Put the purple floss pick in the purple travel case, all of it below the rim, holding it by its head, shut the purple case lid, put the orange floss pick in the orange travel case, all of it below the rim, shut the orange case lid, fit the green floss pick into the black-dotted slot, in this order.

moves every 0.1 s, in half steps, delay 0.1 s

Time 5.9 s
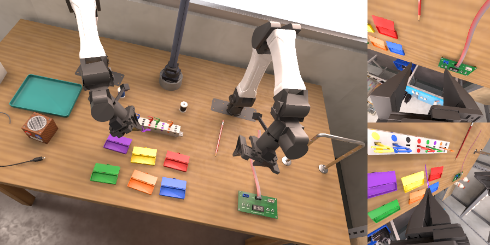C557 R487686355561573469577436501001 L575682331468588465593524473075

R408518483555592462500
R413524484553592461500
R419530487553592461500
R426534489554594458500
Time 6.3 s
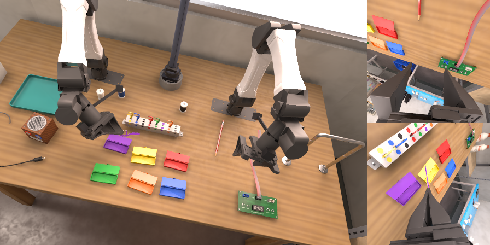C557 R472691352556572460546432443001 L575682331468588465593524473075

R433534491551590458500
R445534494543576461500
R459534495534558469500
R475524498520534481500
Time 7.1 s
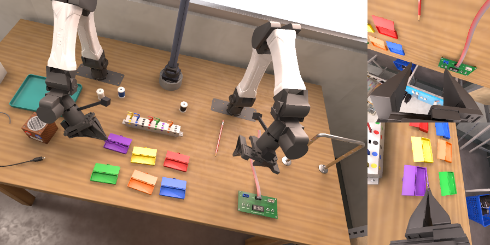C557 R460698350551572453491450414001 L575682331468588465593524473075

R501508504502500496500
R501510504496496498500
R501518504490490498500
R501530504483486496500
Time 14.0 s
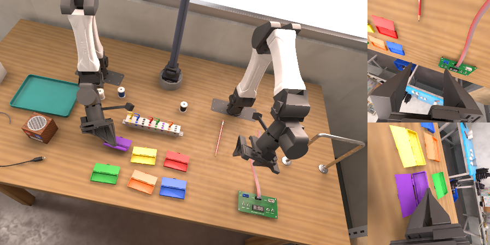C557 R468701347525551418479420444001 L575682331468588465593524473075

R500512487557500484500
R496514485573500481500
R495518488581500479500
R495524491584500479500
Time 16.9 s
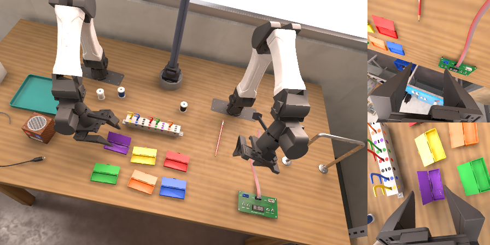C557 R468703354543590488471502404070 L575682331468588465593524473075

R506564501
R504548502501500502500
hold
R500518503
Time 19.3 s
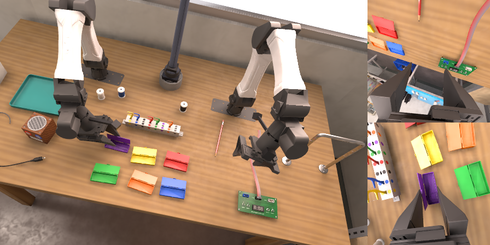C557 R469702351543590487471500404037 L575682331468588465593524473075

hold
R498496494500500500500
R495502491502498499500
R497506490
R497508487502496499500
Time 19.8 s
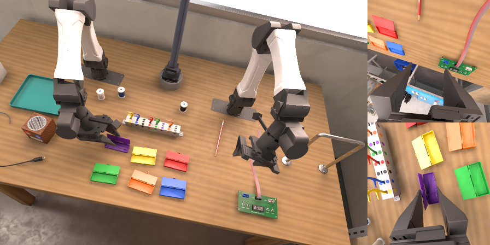C557 R469702350543590488472500404037 L575682331468588465593524473075

R496508485502496499500
R496508485500494497500
R497508484
R497510484500496497493
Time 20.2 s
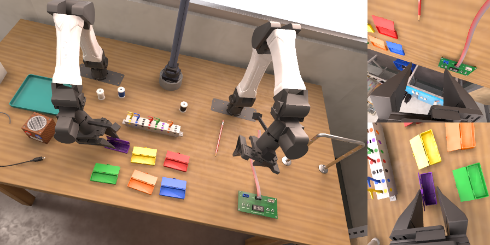C557 R468704348543589489475501403037 L575682331468588465593524473075

R496510477499498498500
R496512470496500498496
R496512470
R497512474
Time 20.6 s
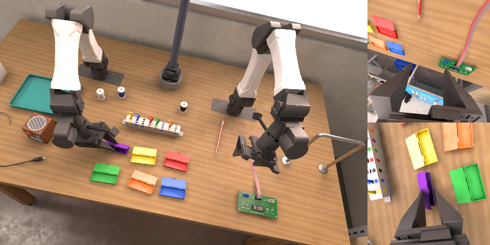C557 R468706345544589489475500403026 L575682331468588465593524473075

R497512481
R498510488
R499512493
R499514496500500500500
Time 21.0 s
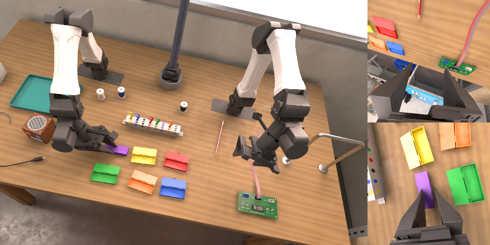C557 R467707344544589488475499403026 L575682331468588465593524473075

R500518503
R499520508504500499500
hold
R498520510
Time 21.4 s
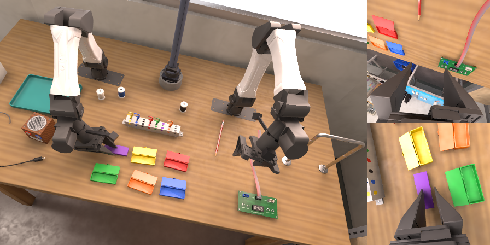C557 R468708343544589488475499403026 L575682331468588465593524473075

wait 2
R497490500501500502500 L481500511494516502493
R495462491496500501500 L458500525485534504479
R492432494 L428502547480554507500
R485404497492500499500 L403502565475568510488
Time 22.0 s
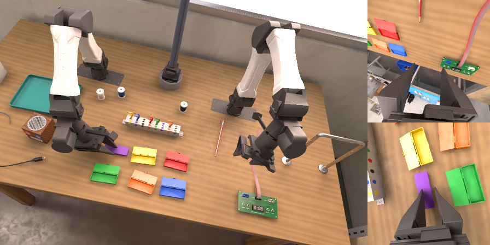C557 R467706344545589489475501403026 L572683333463586466589524462054

R464382501488504505500 L384500576473574512500
R444370505483510511500 L375500581472574513489
R426374515483514517500 L370498582473574515500
R417386525483516520506 L373498582476572515487
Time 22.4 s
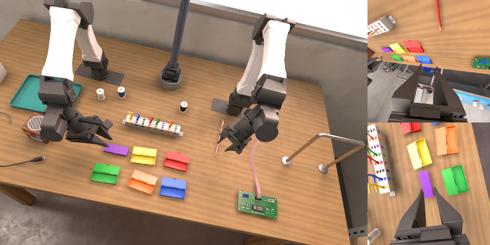C557 R461688344541590483472494404026 L552682345444578473563520425031

R403400534482518523500 L370500585476572515500
R394412539482518525504 L371504586476574518500
R382426543483520527500 L377510584475578520500
R373436548485520528504 L383516579477582522500
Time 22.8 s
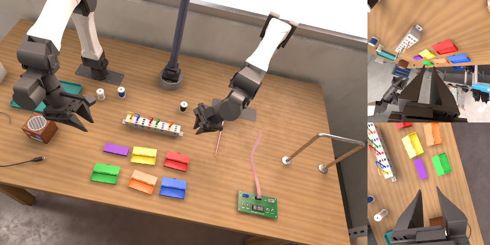C557 R445673350527592471464482409036 L530683359429570490525512404018

R366448552487522529500 L406520565481572521500
R370462551490522529500 L432520549487556516500
R393480547495520525500 L462516532492534509500
R425494539498514520500 L483512517
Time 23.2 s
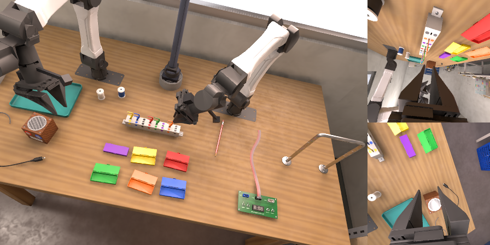C557 R423666358508593463456470415040 L515684369422561512485501401018

R458502527
L498508507503504500500
R492506509501502502500
hold
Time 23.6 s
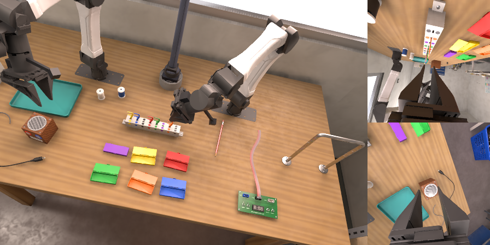C557 R416666362501593463454467417040 L514685370421560514482500402018

hold
L499512508503502500500
L501520510506500501500
L502532509507498502500
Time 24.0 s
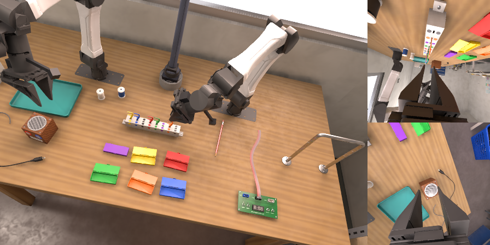C557 R416666362501593463454467417040 L514685370421560514482500402018

L501538504
L500536503504500502500
L500530503
L501520502
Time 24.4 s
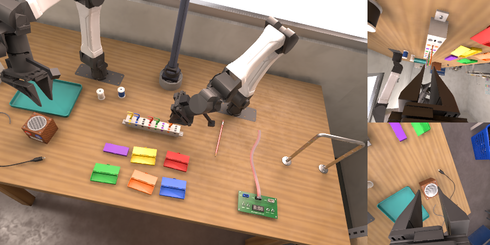C557 R416666362501593463454467417040 L514690370421559515483502401018

hold
L501508502503498500500
hold
hold
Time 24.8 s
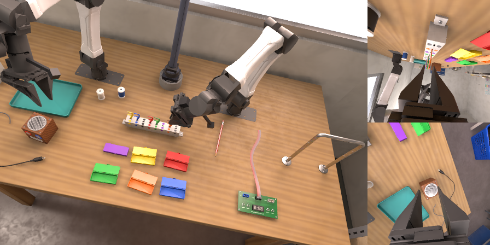C557 R416666362501593463454467417040 L514692371420559515483502401018

L501504502503500500482
hold
hold
hold
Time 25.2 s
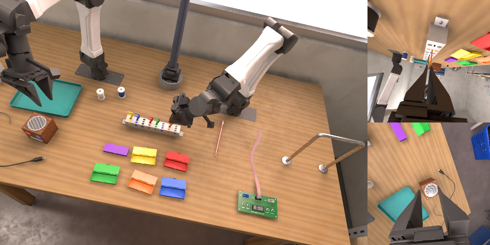C557 R416666362501593463454467417040 L514692371420559515483502401001

L500502500
L499486498500500503500
L497468497
L499448496497500503500
L502432496495502504500
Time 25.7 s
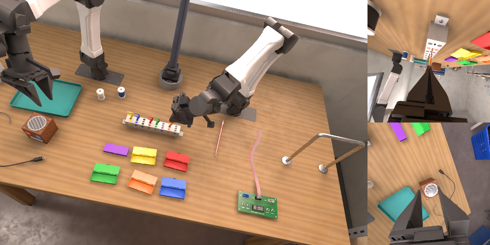C557 R416666362501593463454467417040 L514689370420559515483502401001

L502434496
L503446497
L502466499
hold
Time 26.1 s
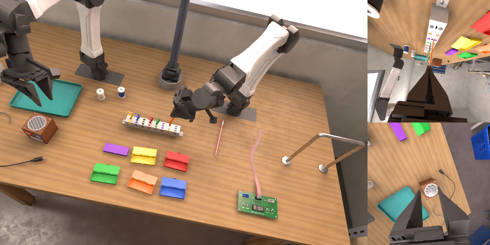C557 R416666362501593463454467417040 L514681370420558515483501401001

L499486498
hold
L499488496500498503500
L500494482510488497500
L499498464525472490500
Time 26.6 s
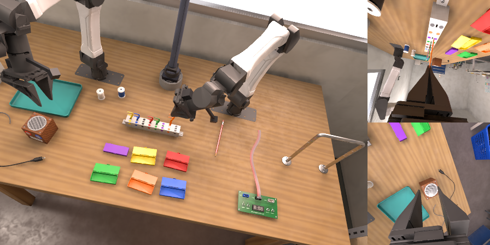C557 R416666362501593463454467417040 L515681369420559514485502401001

L493500438544452484500
L486502418560436481500
L481506399568424482500
L476508393571420482500
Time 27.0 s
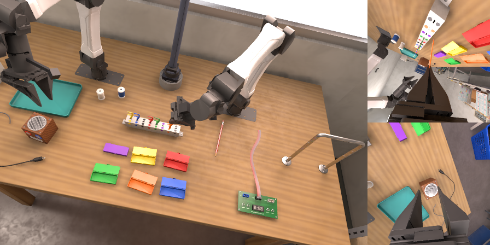C557 R416666362501593463454467417040 L512681357422563507518532407001

L475514388572418484500
L475520386571416485500
L475526386569414489500
L472528388566414492500
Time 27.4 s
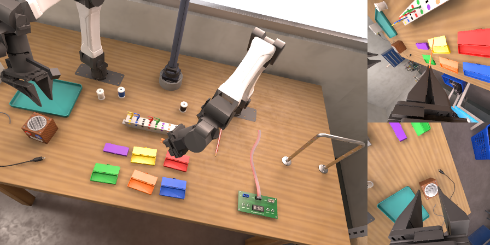C557 R416666362501593463454467417040 L507683339427568497559561447001

L470532395566412495500
L471534399564410496500
L474540407563410497500
L477544413562408500500
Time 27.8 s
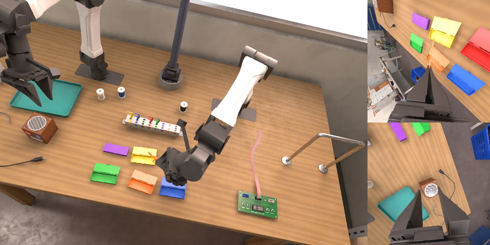C557 R416666362501593463454467417040 L502689323433573489573568509001

L482546422559406503500
L486546431555410504500
L492546447547424503500
L498550463535444502500
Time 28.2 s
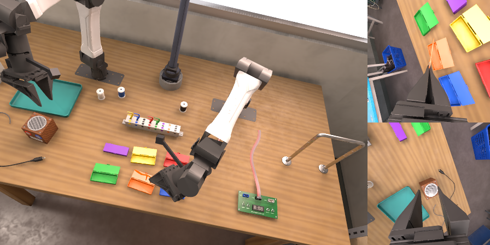C557 R416666362501593463454467417040 L499695312440577481552557564001

L503544482523466499500
hold
L506522498
hold
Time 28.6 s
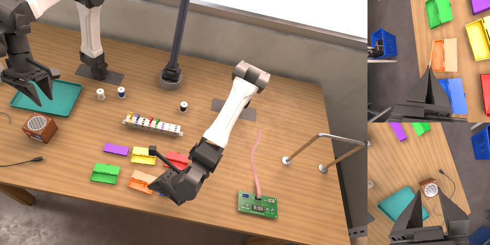C557 R416666362501593463454467417040 L499699310442579480542551575001

L504520499
L503526503502500496500
L502536509499502496500
L502544512
L502550512497502497500
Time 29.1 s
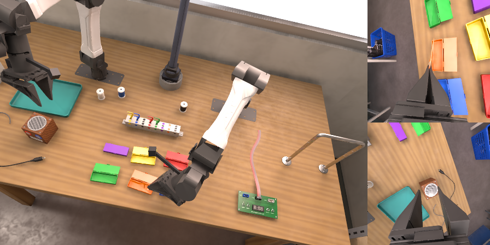C557 R416666362501593463454467417040 L499701311442579479543551575001

L499546511497502497500
L498538507
L498528504
hold
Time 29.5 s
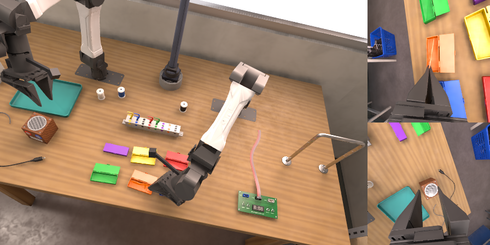C557 R416666362501593463454467417040 L499706311443579478543552574001

hold
hold
L501518507500502497515
hold
hold
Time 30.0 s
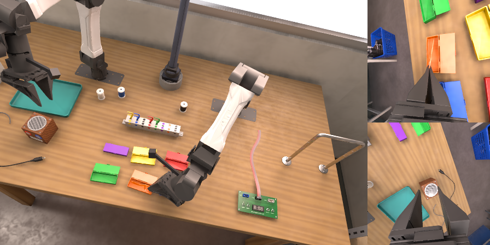C557 R416666362501593463454467417040 L499706311442579478544552573016

hold
L501506504
L504490502497500500500
L508482504
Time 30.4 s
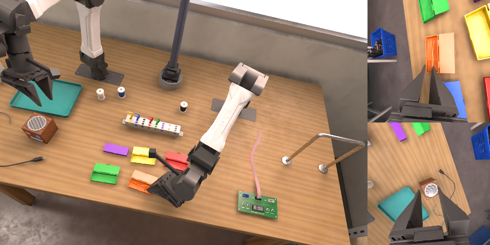C557 R416666362501593463454467417040 L499706311442579478543552573016

L515478511498500501500
L516470510498504501500
L514456504490510501500
L505462503481528495500
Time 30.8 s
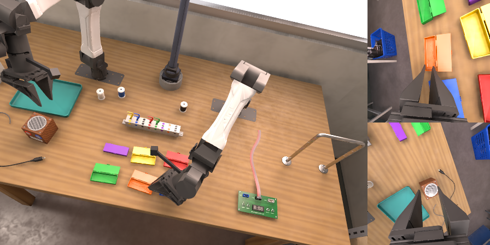C557 R416666362501593463454467417040 L501704313442579478545553572016

L491482508468554490500
L484494506456574485500
L480500501448586484500
L478504502445592481495
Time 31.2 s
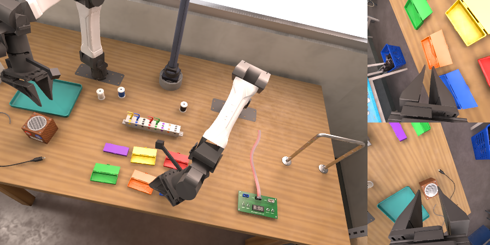C557 R416666362501593463454467417040 L500701313441579481570561537016

L480508504445594481500
L480510501443594482500
L479508499443592485500
L479506497443592488500
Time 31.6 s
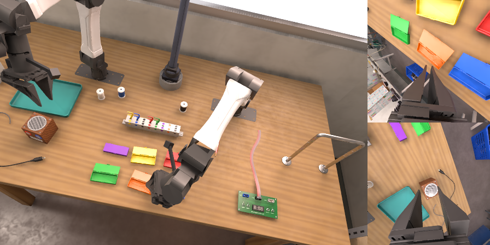C557 R416666362501593463454467417040 L497702313441579486579554473011

L479506497443592488500
L479508497443592488500
L479512499441592489500
L477514501443592491500
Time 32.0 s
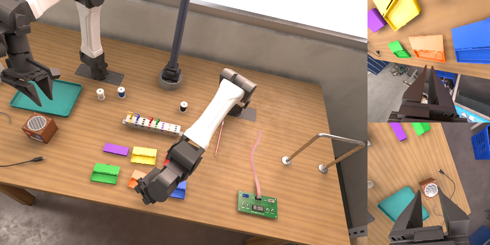C557 R416666362501593463454467417040 L494702312440579490552529420011

L480514501443592491500
L479506499440592493500
L480494498436592496500
L483490501442582499500
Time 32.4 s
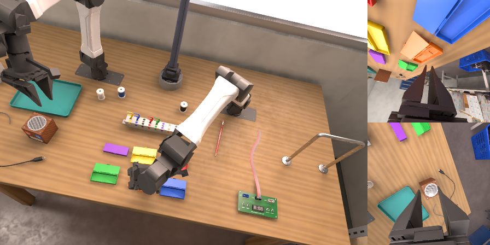C557 R416666362501593463454467417040 L491703311439579494502494400011

L489490506453566500500
L491488505469544503500
L491484502481524503500
L491482502
